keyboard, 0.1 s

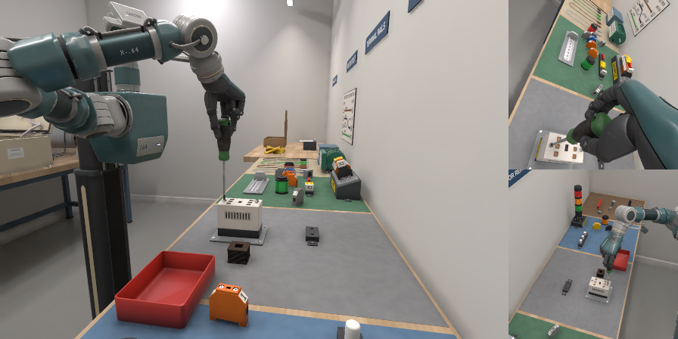R -77 41 692, 3 100 6, 43 -7 90, 24, tips 14 26 125, 23 63 124, 6 66 125, -10 43 56, -22 42 51. Base. Camera 302, 0 19 98, 100 0 0

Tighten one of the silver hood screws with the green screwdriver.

> s1 e10 x15
